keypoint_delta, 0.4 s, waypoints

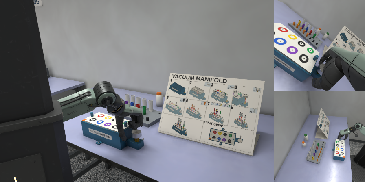R -61 470 888, 4 100 5, 60 -7 80, 36, tips 20 19 148, 22 96 150, 8 53 89, -13 48 80. Base. Camera 545, -2 31 95, 100 6 0

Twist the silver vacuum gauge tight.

R526500479498500497503500504t500500500i496502500m500500500r500500500 B500500499
